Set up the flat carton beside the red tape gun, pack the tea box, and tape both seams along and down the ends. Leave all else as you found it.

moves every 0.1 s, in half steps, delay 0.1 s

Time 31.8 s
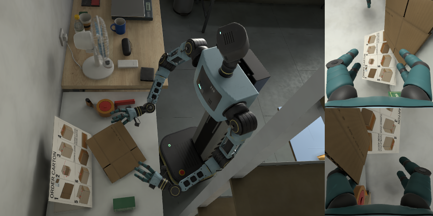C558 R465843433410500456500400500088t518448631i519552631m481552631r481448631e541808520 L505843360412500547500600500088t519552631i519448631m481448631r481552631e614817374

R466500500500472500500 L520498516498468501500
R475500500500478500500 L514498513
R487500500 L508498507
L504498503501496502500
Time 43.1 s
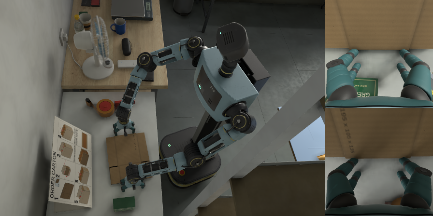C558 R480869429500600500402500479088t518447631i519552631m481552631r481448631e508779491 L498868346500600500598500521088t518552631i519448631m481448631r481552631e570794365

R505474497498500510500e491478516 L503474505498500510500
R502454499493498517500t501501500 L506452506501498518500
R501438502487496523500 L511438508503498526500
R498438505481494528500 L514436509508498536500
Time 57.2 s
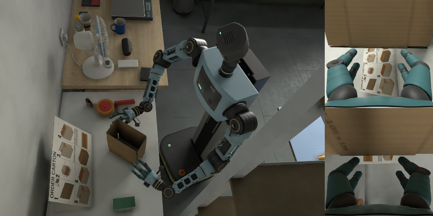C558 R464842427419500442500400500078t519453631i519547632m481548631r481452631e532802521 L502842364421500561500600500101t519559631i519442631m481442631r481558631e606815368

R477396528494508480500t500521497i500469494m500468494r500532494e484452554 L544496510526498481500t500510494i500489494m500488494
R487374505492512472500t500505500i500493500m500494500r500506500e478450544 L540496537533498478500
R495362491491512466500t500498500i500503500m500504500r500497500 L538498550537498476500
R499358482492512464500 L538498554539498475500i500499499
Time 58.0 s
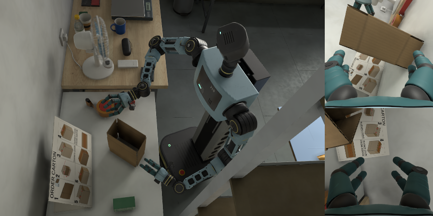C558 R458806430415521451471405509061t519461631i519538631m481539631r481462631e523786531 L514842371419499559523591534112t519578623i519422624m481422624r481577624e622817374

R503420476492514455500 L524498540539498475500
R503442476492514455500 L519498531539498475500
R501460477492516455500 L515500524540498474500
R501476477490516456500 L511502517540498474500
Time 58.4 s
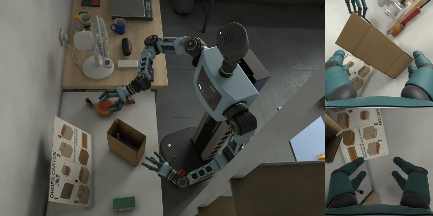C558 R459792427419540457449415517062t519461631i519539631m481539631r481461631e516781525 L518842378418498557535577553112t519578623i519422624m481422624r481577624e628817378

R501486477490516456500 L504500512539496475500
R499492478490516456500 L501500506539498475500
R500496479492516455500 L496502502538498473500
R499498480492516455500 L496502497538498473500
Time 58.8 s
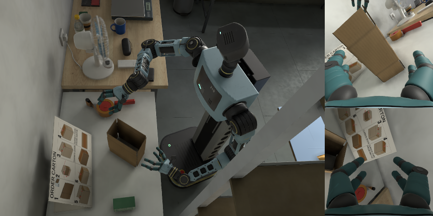C558 R458789423428557461432432526062t519461631i519539631m481539631r481461631e512781516 L519842380417498555544558569112t519578623i519422624m481422624r481577624e630817379

R498502479491516457500e482488450 L494502497538496473500
R499504478491516457500 L493500495539496475500
R499506478491516457500 L493500495539496475500
R499508480490516456500 L493500495540498474500e498496483
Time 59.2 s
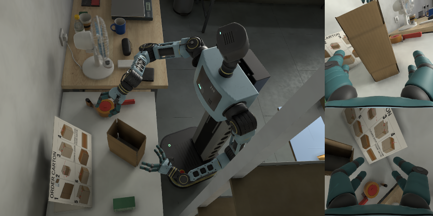C558 R458790420441572464420452536062t519461631i519539631m481539631r481461631e509779508 L518843379416499554550534579112t519578623i519422624m481422624r481577624e630817378

R499510480490516456500 L493502495538498473500
R499512480490516456500 L495502496533498478500
R500512479491516457500 L496502497526498481500
R499510482492514464500 L499500498517498489500
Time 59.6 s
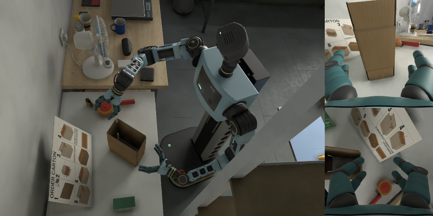C558 R458792416457583464414475545062t519461631i519539631m481539631r481461631e508778500 L516843378415500552552509585112t519578623i519422624m481422624r481577624e630816376

R501510486493510470500
R501506493497506481500
hold
hold
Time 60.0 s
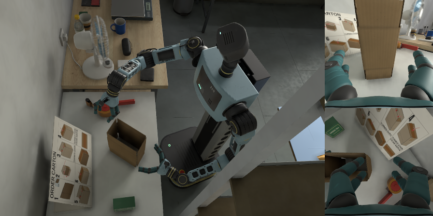C558 R458794413471588463415494552062t519461631i519539631m481539631r481461631e507777495 L516843378414500552552500586112t519578623i519422624m481422624r481577624e630816376

hold
hold
R503488505500498509500t500488500i500512500m500512500r500488500 L504498503494502506500t500489507i500512507m500513507r500488507
R505476509502494517500t500487500i500513500m500513500r500487500 L505498504485502510500
R509470516506490528500 L507498505475502518500t500489506i500512506m500512506r500488506
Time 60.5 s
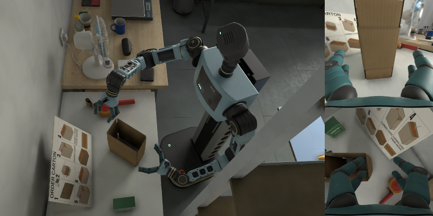C558 R458794413471589463415494552066t519459631i519541631m481541631r481460631e507777494 L516843378414500552552501586112t519576625i519424625m481423625r481576625e630816376

R510472522508488536500 L510496506468504524500t500489503i500511503m500510503r500489503
R511482524509484543500 L513496507462504527500t500489501i500510501m500511501r500489501
R510490527508484545500 L513496507460504531500t500487500i500513500m500513500r500487500
R509498525509482547500r500499500 L512496505460504531500t500491502i500515503m500515503r500486503
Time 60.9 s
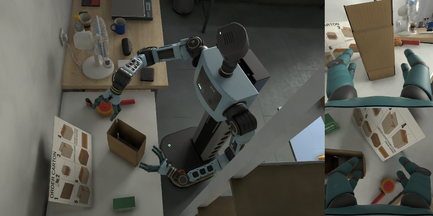C558 R459789416458583464414476546087t519448631i519551631m481552631r481449631e507777500 L517843379416498554552520583106t519561631i519438631m481438631r481561631e630817377

R511500526511484546500 L510498506460504531500t500497500i500504500m500504500r500497500
R511502526511484546500 L510498506459504529500t500492500i500512501m500512501r500488501
R511502526510484544500 L509498504459504529500t500479499i500531498m500531498r500470498
R511502524510482544500 L507496501461504528500t500497500i500506500m500505500r500496500
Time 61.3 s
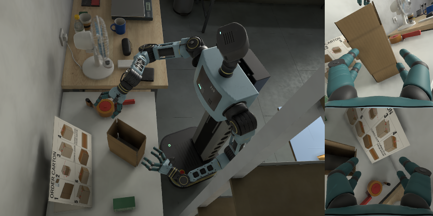C558 R459789420440572464420452536087t519448631i519552631m481552631r481448631e509779508 L519842380417497556548547574086t519552632i519449632m481450632r481550632e630817379

R509502525509482547500 L504496495461506530500t500507499i500491498m500490498r500510498
R509502525509484547500e520500558 L500496491461506530500i500482499
R510502527509484547500 L495498487459504529500m500488499
R511502526510484544500 L491498480459504529500
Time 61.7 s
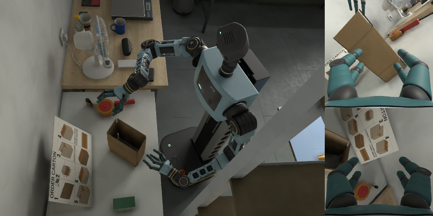C558 R460789424427557461433431526087t519448631i519552631m481552631r481448631e512780518 L520842379419496559540569560080t519550631i519453632m481453632r481548632e629817379

R511502526510482544500 L487500475459504529500
R510502527511482546500 L483500468460504531500
R509504525509484547500 L479500466460504531500i500499500
R507510526509484547500 L476500460459504529500
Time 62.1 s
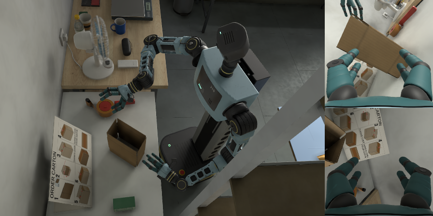C558 R461789428419539457451414516087t519448631i519552631m481552631r481448631e516780527 L518842376421497562528587541087t519552631i519449631m481448631r481552631e624817376

R507520526509484547500 L475498457461504528500
R507542526509484547500 L472498456461504528500
R509566525510484544500 L471498459461504528500
R509590520508486536500e535526522 L467500477464502526500
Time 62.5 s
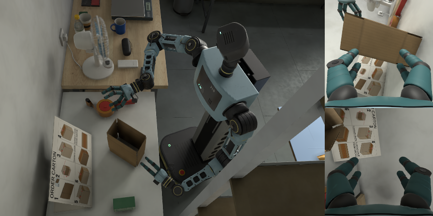C558 R462792432415519451474404507087t519448631i519552631m481552631r481448631e522781535 L514842369423498564513597519087t519552631i519448631m481448631r481552631e617816371

R509608516506488528500e531534506 L464500497470502521500
R507618512504492520500e526542493 L468500517480502513500
R506622508504494516500e523546483 L473498526
R506622506502496512500 L485498522496500502500
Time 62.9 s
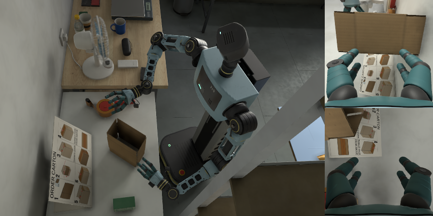C558 R463807435416506446491400502087t519448631i519552631m481552631r481448631e527785537 L508843367425500566501600502088t519552631i519448631m481448631r481552631e610815369

R506620503503496510500
R505618502502496508500
R505612493502496508500
R507592478
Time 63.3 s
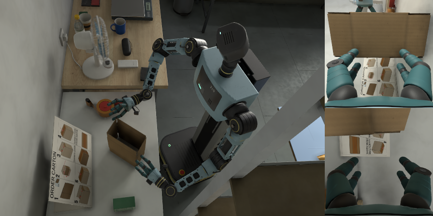C558 R463827436417501444498400501087t519448631i519552631m481552631r481448631e530794532 L506842370425500566500600500088t519552631i519448631m481448631r481552631e609816370

R508570464
R508546460
R507530462
R505516475502500499500
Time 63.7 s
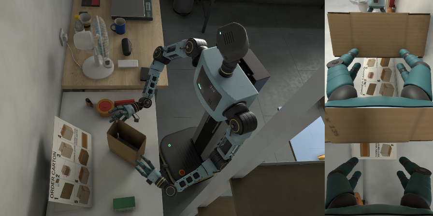C558 R464840431418499443501400501087t519448631i519552631m481552631r481448631e532801524 L506842370425500566500600500088t519552631i519448631m481448631r481552631e609816370

R504508486
hold
hold
hold
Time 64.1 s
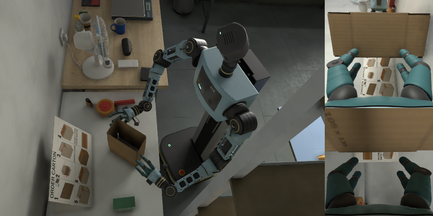C558 R464843428418500443500400500087t519448631i519552631m481552631r481448631e532802520 L506842370425500566500600500088t519552631i519448631m481448631r481552631e609816370

hold
R504498498 L500500504
R506498494 L498498508
R509498488 L493498513
R512498484e496502488 L491498516
R513498482 L491500516500506500500
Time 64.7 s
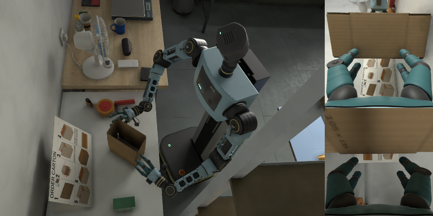C558 R465842427418500443500400500087t519448631i519552631m481552631r481448631e532803520 L505842370425500566500600500088t519552631i519448631m481448631r481552631e609816371

R513498482 L491500514500512500500
R507498480 L491498512
R505498479 L490498510
R507498476 L488498511
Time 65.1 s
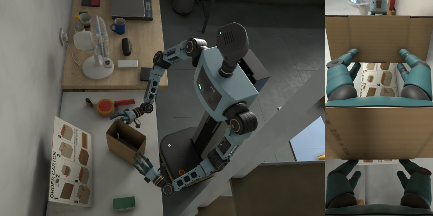C558 R466842424418500443500400500087t519448631i519552631m481552631r481448631e532803518 L503842373428500569500600500088t519552631i519448631m481448631r481552631e606815370

R512498475 L488498511
R514498475i500501500 L486498512
R513498477 L484500513
R509498479500498500500 L484500513
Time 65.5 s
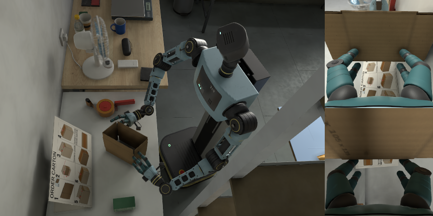C558 R467842420418500443500400500087t518448631i519552631m481552631r481448631e532805515 L501842374428500570500600500088t519552631i519448631m481448631r481552631e604815370

R508498482 L484500513t500500501
R508498485 L487498509
L490498507i500501500
R506500494t501500501 L494498506
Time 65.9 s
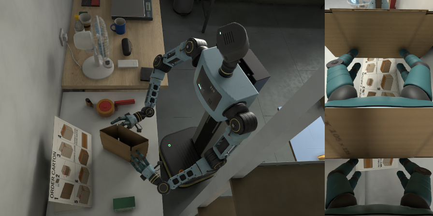C558 R468842417418500442500400500088t518448631i519552631m481552631r481448631e532805513 L499843376428500570500600500089t519552631i519447631m481448631r481552631e602814371

hold
Lt500498500i500505501m500504501r500495501
L499498503t500494500i500511501m500510501r500489501
Rt500501500i500496501m500496501r500504501 Lt500490501i500516501m500516501r500483501
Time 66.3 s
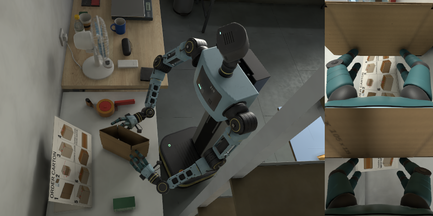C558 R469842416418500442500400500088t519448632i519552631m481552631r481448631e533806512 L498843376428500570500600500089t519553631i519448631m481448631r481552631e601814371

Rt500506500i500489501m500489501r500511501 L500498500i500511500m500511500r500489500
R500498500t500511501i500482501m500482501r500518501 Lt500497500i500504500m500503500r500498500
Rt500511500i500483500m500484500r500516500 L500500500t500502500i500497500m500496500r500505500
Rt500505500i500493500m500494500r500506500 Lt500504499i500494500m500493499r500508500
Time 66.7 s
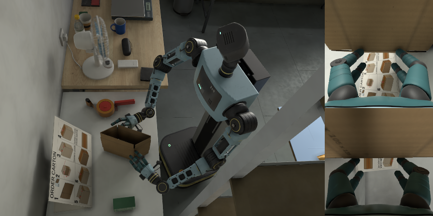C558 R469842416418500442500400500075t519453632i519544632m481543632r481457632e533806512 L498842376428500570500600500068t519544632i519460632m481461632r481538632e601814371

Rt500498500i500503500m500503500r500496500 Lt500504500i500493500m500493500r500507500
Rt500495500i500508500m500508500r500492500 L498498501t500504500i500494500m500494500r500506500
Rt500494500i500509500m500509500r500491500 Li500495500m500496500
Rt500495499i500508499m500508499r500492499 Lm500497499r500503499
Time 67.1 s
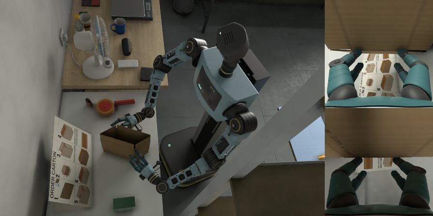C558 R469842416418500442500400500067t519456632i519539632m481539632r481460632e533806512 L498843376428500570500600500078t519549632i519455632m481454632r481546632e600814371

Rt500496499i500507499m500506499r500494499 Lt500501499i500497499
Rm500505499r500495499 Lm500498499r500502499
R502500499t500498500i500504500 L500498500i500498500
Rt500498500m500503500 Lt500501500i500498500
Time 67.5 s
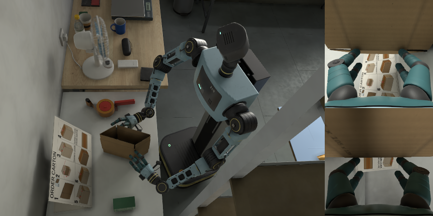C558 R469842416418500442500400500079t519451631i519546632m481547632r481453632e533806512 L497843376428500570500600500082t519550631i519452631m481451631r481549631e600814371

Ri500503500r500498500
hold
R501498502 L500498500
R497498506 L504498495r500501500
R492498515 L509498488m500499500
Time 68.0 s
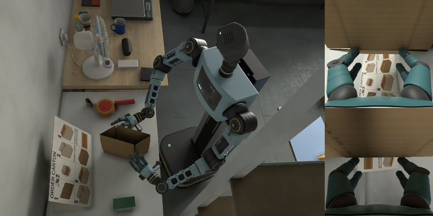C558 R469843416418500442500400500082t518450632i519548632m481550631r481450631e533806512 L497843376428500570500600500085t519551631i519450631m481450631r481550631e600814370

R485498531 L520498478
R478498544r500499500 L528498471500498500500
R477498553i500502500 L533498469500494500500
R474496557t500514499i500484499m500483499r500517499 L538498468500492500500i500499500e539506493
